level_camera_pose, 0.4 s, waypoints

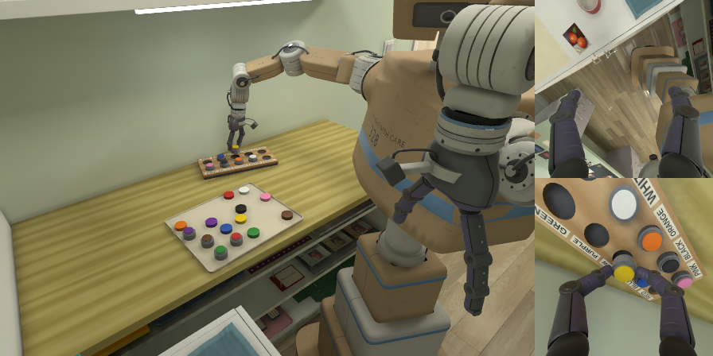R -151 592 1220, -15 99 7, -43 0 -90, 31, tips 0 -24 145, 0 24 146. L 193 291 292, 0 100 0, -17 0 98, 126, tips 0 75 146, 0 -74 147. Base. Camera 661, -2 52 85, 100 3 0
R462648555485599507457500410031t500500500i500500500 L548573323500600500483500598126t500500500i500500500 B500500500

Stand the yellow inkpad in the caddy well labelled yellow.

R461653556484598507457500410017t500517494i500475490
